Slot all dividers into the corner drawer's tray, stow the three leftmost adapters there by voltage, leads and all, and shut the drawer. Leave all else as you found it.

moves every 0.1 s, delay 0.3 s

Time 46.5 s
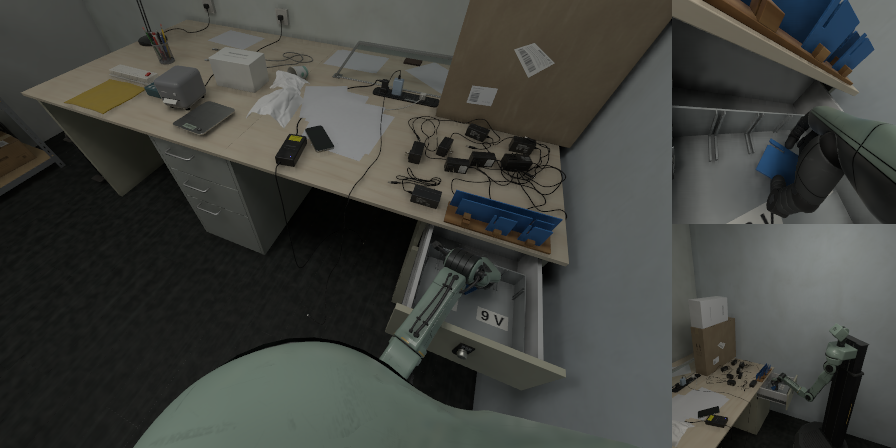C552 R603702349502600501593497537031t521522634i522590636m508554576r486552568e519658270 E482552

R498482498499496501500
R497487500497492503500
R496485502496488504500
R496482502495485505500
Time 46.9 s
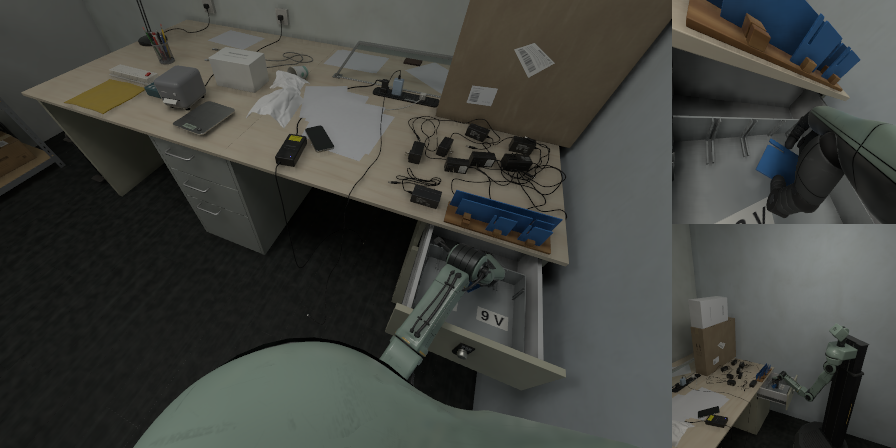C552 R602694348503600501593497537031t521522634i522590636m508554576r486552568e519658269 E482552

R496481502494483505500
R495480502494483505500
R495481502495483504500
R495481501496483504500
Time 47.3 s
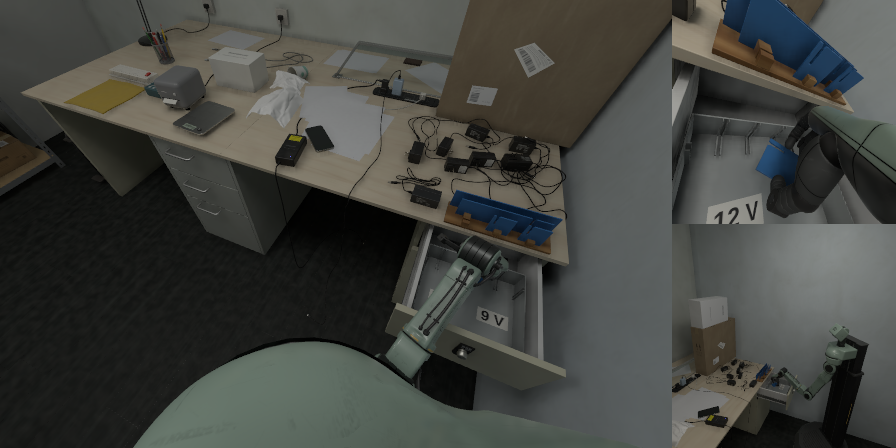C552 R600688348499600497586503550031t521522634i522590636m508554576r486552568e523657272 E482552

R494481501496483504500
R494481503497483504500
R493483505497483504500
R491484507497483504500
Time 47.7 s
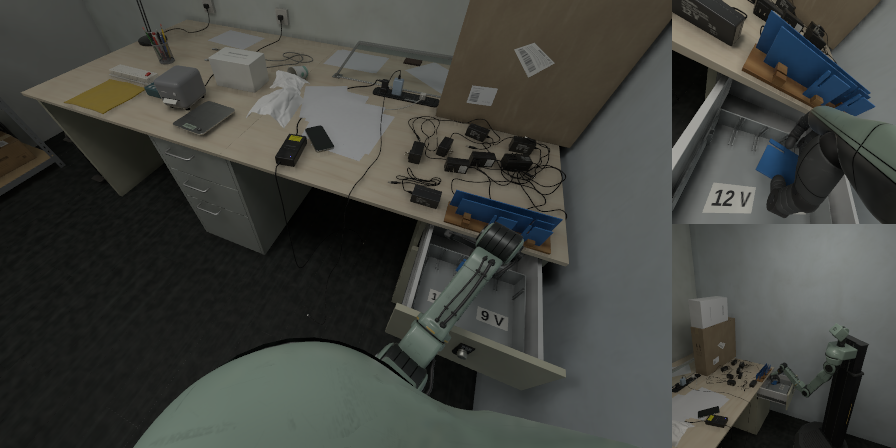C552 R598679349494599486567514573031t521522634i522590636m508554576r486552568e529653276 E482552

R489485509498483504500
R487486511499483503500
R486487514500482503500
R485488516500482504500
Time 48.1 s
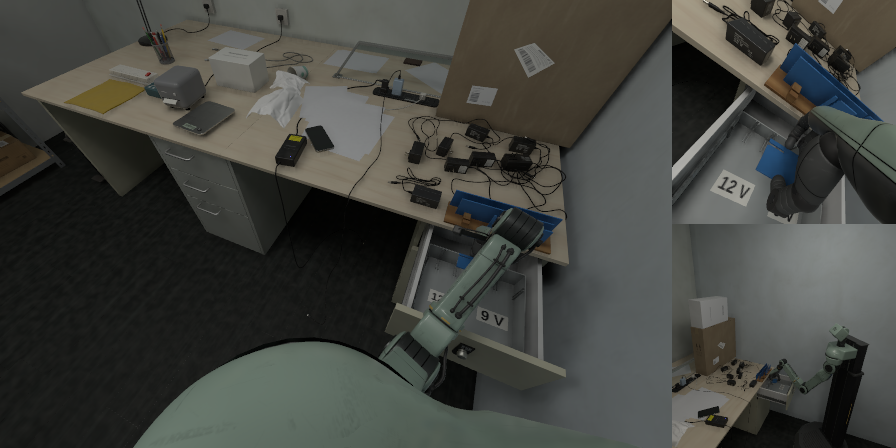C552 R594671351494598480545521587031t521522634i522590636m508554576r486552568e535649281 E482552

R485488516500483503500
R484488515501483503500
R484488515502483503500
R485488516502482503500
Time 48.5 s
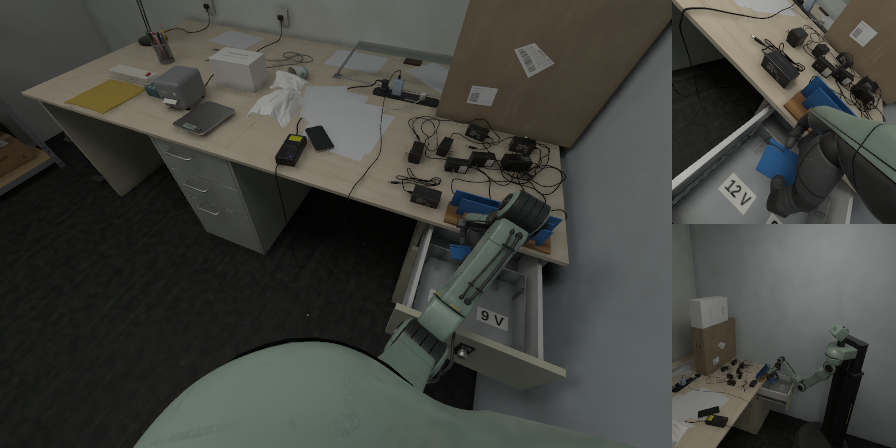C552 R588665356495597478518523596031t521522634i522590636m508554576r486552568e538644286 E482552

R485489516502482503500
R485490515503483503500
R486492515504483503500
R486494516504483502500
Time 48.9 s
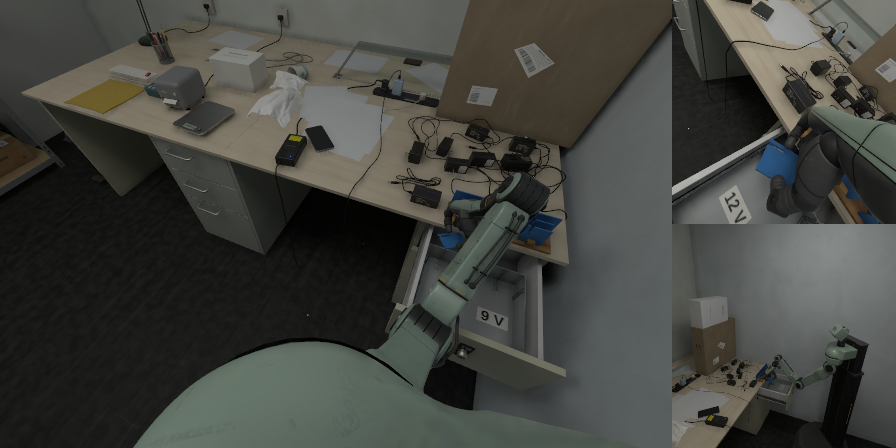C552 R581660364498598478490521597031t521522634i522590636m508554576r486552568e540640292 E482552

R487497517503483502500
R488498517503483503500
R488500517504483503500
R488501516504483502500
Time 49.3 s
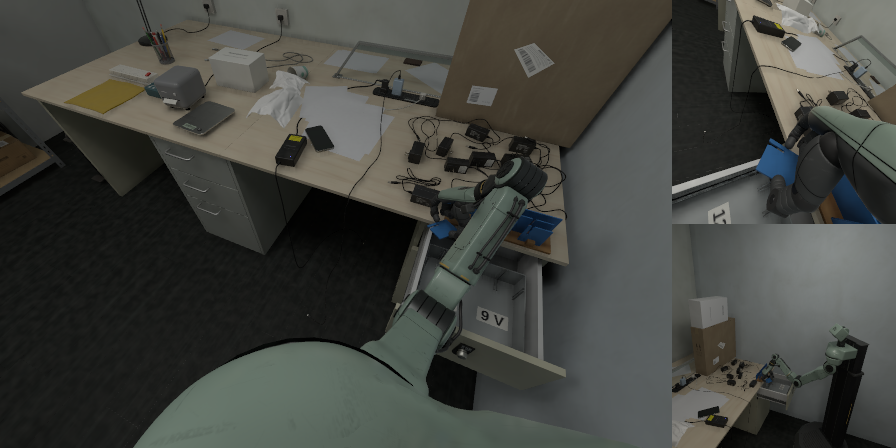C552 R575656371500599483463516592031t521522634i522590636m508554576r486552568e542635297 E482552

R488501517504483502500
R488501517504483503500
R488501517504483503500
R489502517504483503500
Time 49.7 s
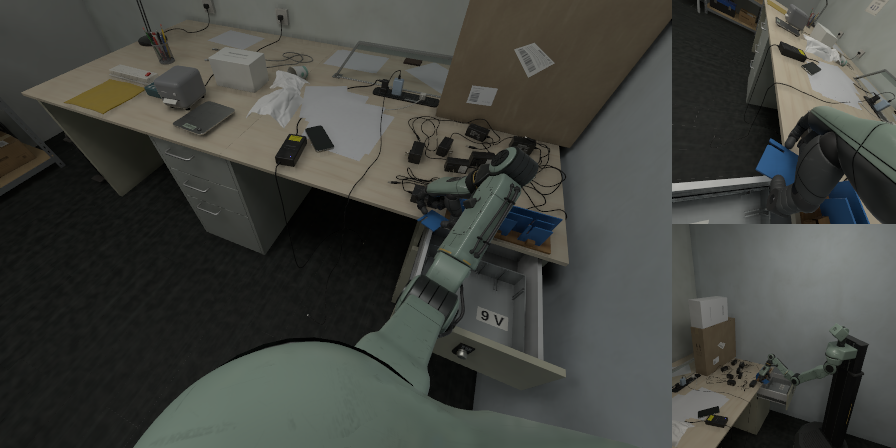C552 R570656378500599487442511581031t521522634i522590636m508554576r486552568e543630303 E482552

R489502517504483503500
R489501516504484503500
R491500513504487502500
R493501510503490502500
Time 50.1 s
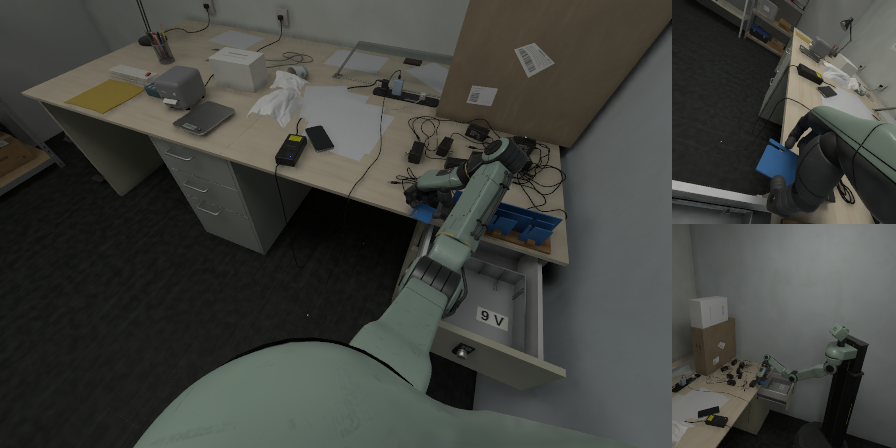C552 R565657386499600492422504563031t521522634i522590636m508554576r486552568e544622310 E482552

R494509509501494501500
R494516508
R494517506
R495514504
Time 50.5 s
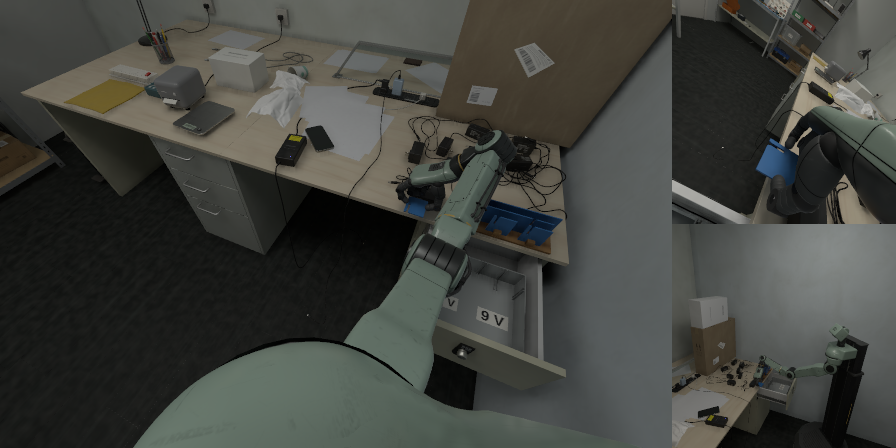C552 R561657392496600497410498544031t521522634i522590636m508554576r486552568e545613316 E482552

R497511502
R499508501
R500506501
R500505500
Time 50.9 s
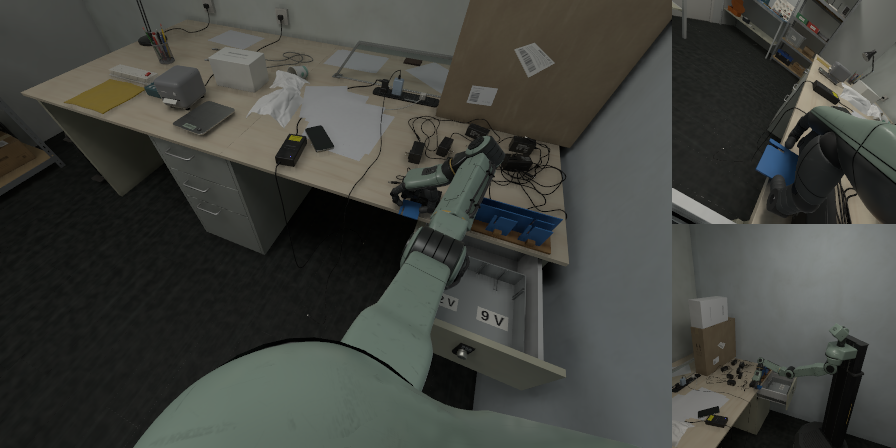C552 R558665396495600497409497540031t521522634i522590636m508554576r486552568e544612318 E482552

R500503500501500500500
hold
hold
hold
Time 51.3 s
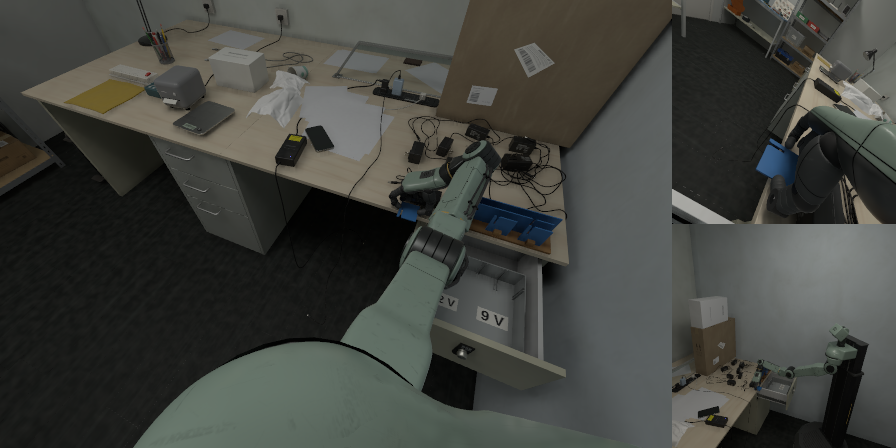C552 R557668396495600497409497541031t521522634i522590636m508554576r486552568e544612318 E482552

Rt501510498i501491498
Rt499500500i500499500
Rt500499501i500501501
Rt499499502i499501502
Rt500499503i500502503
